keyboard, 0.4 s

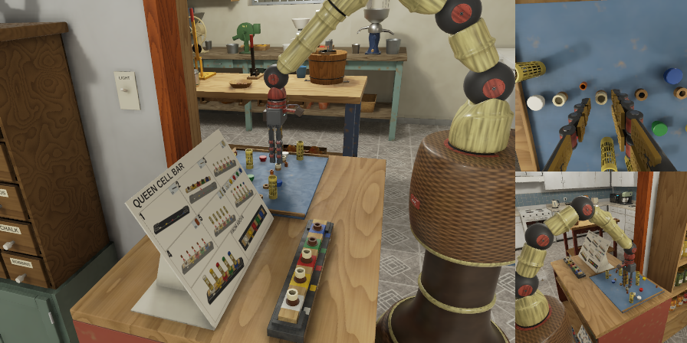R 52 531 1298, 0 100 -1, -30 -1 -95, 33. Base. Camera 595, -2 42 91, 100 4 0

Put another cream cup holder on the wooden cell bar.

> d1 f8 e1
